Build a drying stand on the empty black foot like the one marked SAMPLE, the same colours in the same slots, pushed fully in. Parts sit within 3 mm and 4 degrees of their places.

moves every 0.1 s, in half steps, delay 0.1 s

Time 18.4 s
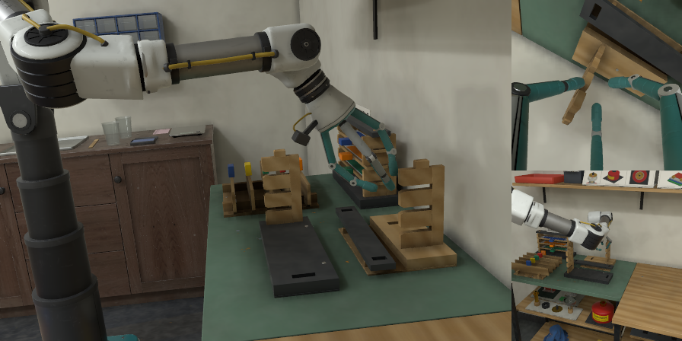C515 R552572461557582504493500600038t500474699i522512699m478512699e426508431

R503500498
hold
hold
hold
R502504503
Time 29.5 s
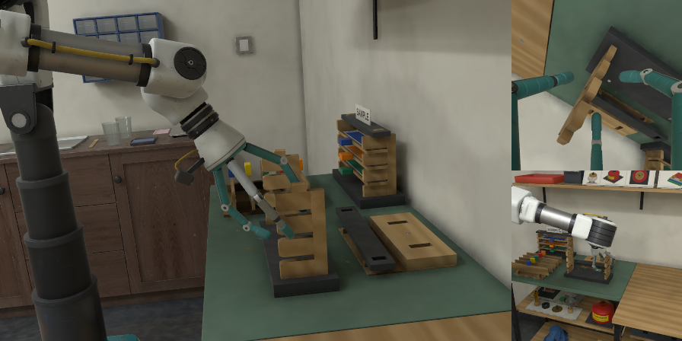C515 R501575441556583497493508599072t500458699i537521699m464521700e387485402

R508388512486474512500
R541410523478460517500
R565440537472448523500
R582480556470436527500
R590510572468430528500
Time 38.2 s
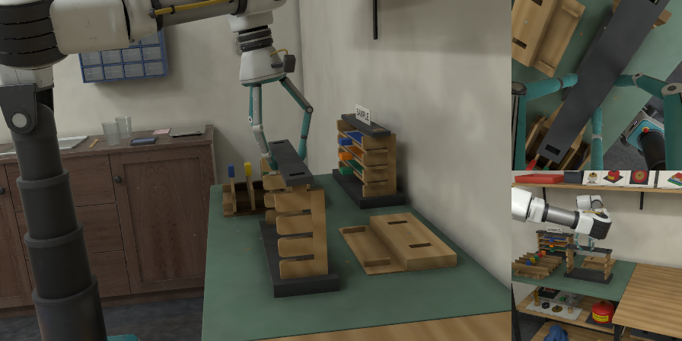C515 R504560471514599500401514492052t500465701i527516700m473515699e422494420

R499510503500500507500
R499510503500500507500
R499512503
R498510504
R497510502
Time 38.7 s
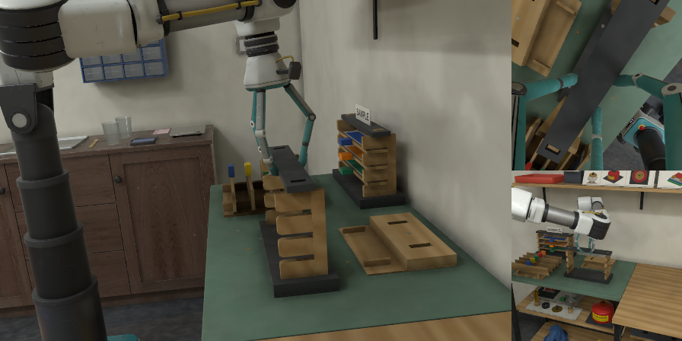C515 R504563471509600500401509491052t500465701i527516700m473515699e423495422

R497506502
hold
hold
Rt500478499i520512500m480512500
R498502501t500475500i523513501m477513501
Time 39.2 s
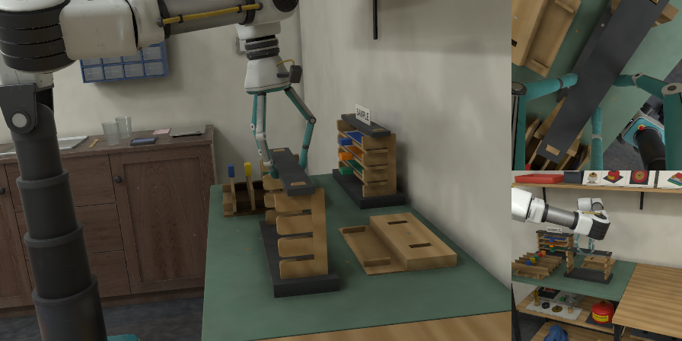C515 R504563471509600500401509491054t500463701i528516700m472515699e423495422

Rt500472500i525515501m475515501
Rt500486498i517511498m485510499
Rt500503499i502502499m498502500
Rt500510499i496497499m504498500
Rt500510500i493496500m507497500
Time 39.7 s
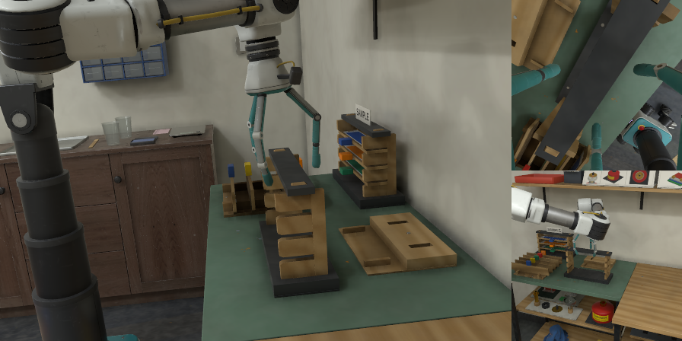C515 R504564471509600500401509491104t500442700i551530699m449529700e423496422

Rt500506499i495497500m504498500
Rm502499500
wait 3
R497490502
R497484502499500498500
R497472502499500496500
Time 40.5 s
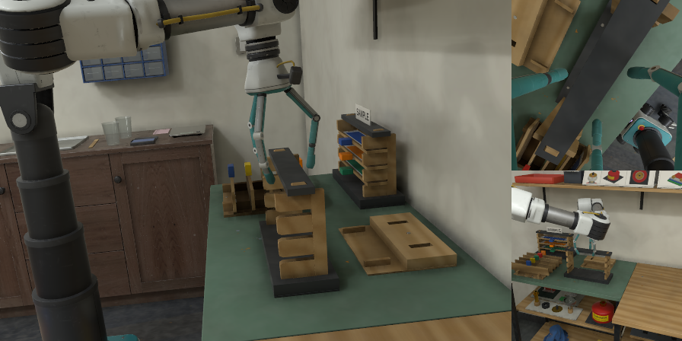C515 R504563471509600500401509491094t500448699i547527699m453527700e423495422

R497466502500500493500
R497464502502500492500
R495470503502500492500
hold
R497488502
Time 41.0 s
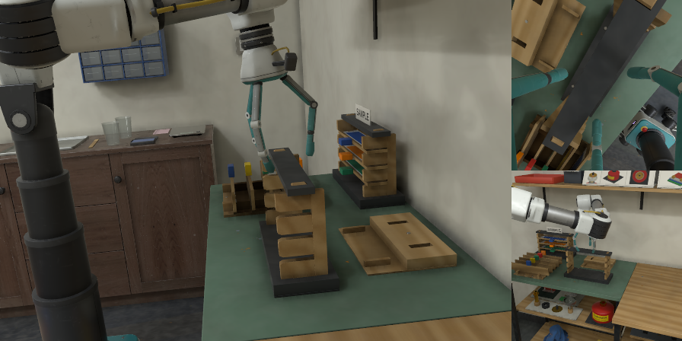C515 R504558471514599501401514491094t500448699i547527699m453527700e422493420

hold
hold
hold
hold
R498498504e496518505
Re496534512
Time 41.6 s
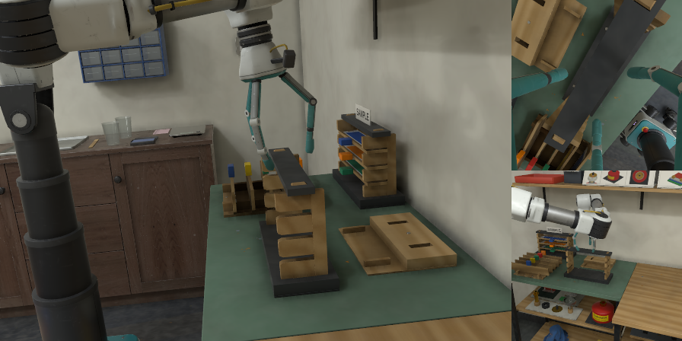C515 R504557471514599501401514491094t500448699i547527699m453527700e421493420

R498498504e492556520
Re491566527
Re492570532
Re492570536
Re493570540
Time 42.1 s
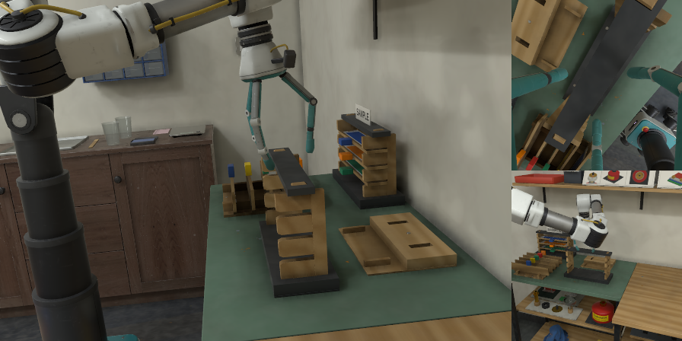C515 R505557472514599501401514491094t500448699i547527699m453527700e420505425

Re494570545
Re494564545
hold
hold
hold
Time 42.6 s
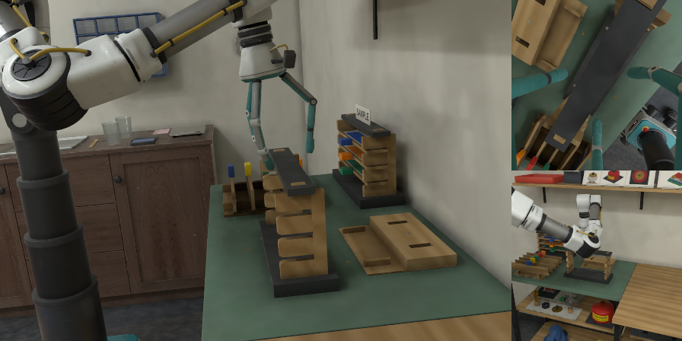C515 R505557472514599501401514491093t500448699i547527699m453527700e419516432

hold
R497498502
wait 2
R494496516503500501500t500505500i496498500m504498500e502494496
R490494533506500501500t500510500i491495500m509495500e507486493
R483490561510498505500t500512500i490494500m510494500e513474491
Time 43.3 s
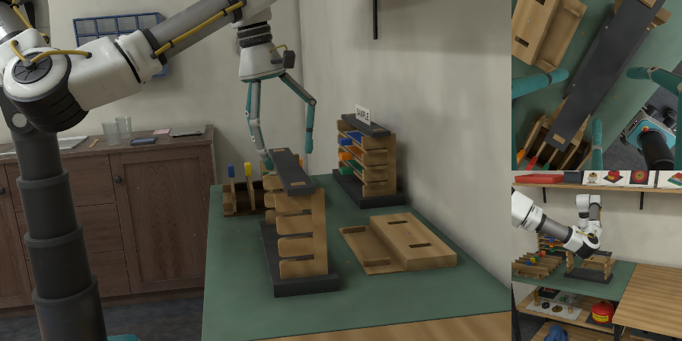C515 R504557474514599502401514491080t500456699i541524699m459524700e420516432

R476488587517498508500t500512500i490494500m510494500e521468491
R470486611523498509500t500512500i490494500m510494500e524478504
R465486626527498511500t500512500i490494500m510494500e525486512
R466490635527498511500t500510500i490494500m511494500e525502527
R469496635528498513500t500504500i496498500m505497500
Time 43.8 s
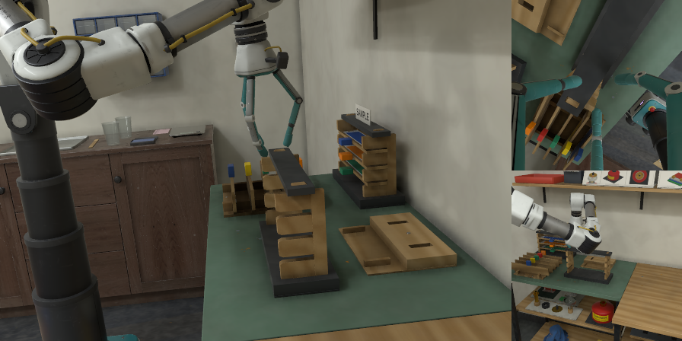C515 R498555497508598517401509492043t500474699i525514699m475515700e425512434

R474508636529498512500t500503500i496498500m505497500
R479518636530496514500t500503500i496498499m504498499
R483530635530496514500t500511497i485491496m515491496
R489538634530496514500t500501500i499499500m501499500
R492544634530498514500t500497501i502501501
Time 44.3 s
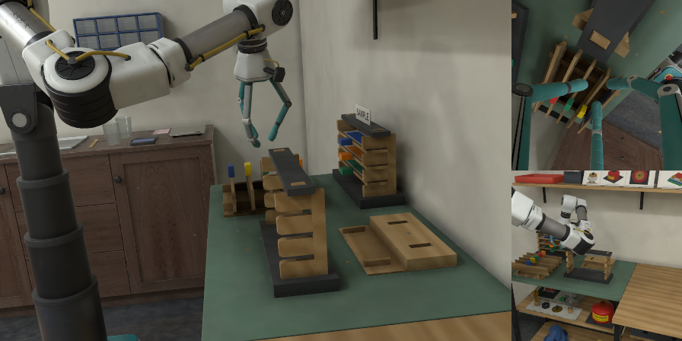C515 R495560525498593536400502491027t500480698i517510698m483509698e429519445

R496548632531498511500e503552577
R496552632529498512500e499552579
R496554629528498510500t500499500e499550582
R496556625527498511500
R496554618525498510500
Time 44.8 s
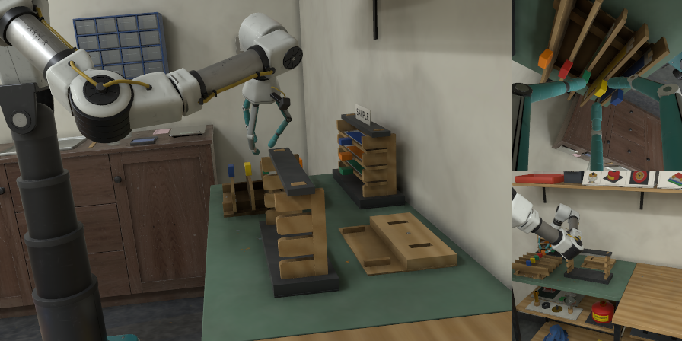C515 R495569548491585552401496489036t500476699i521512699m479512699e430529461

R498544595522498507500
R496532570515500505500
R496518541508500502500
hold
hold
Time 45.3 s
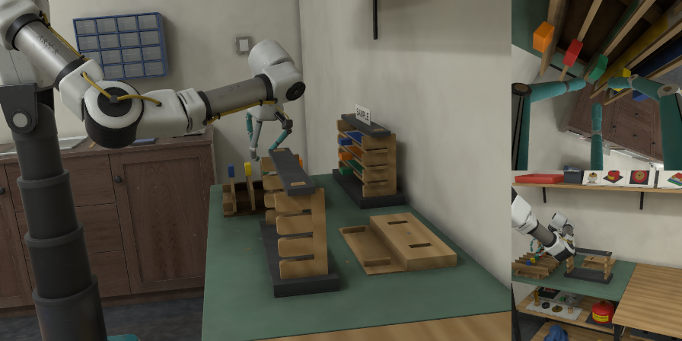C515 R494575562487579560401493488036t500476699i521512699m479512699e430532470

hold
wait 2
R498508501
R500520500
R500540500
R501550502
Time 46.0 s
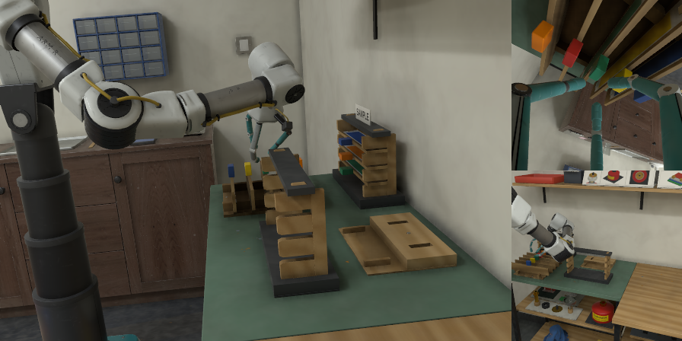C515 R494578562487579560401494487036t500476699i521512699m479512699e429533470

R499548503
R498538501
R497522502
hold
hold
